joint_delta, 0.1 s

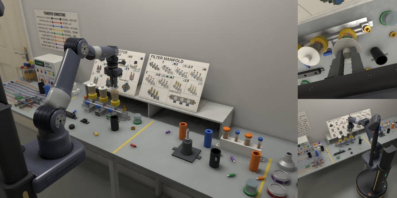R joints -11 47 54 0 78 9, 622 109 227, 0 0 -100, 3 -100 0, 16. Torso joints 576. Base. Camera -520 -939 853, 75 51 -43, 56 -83 -1

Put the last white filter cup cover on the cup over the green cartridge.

R500501506500494500493 B500500500
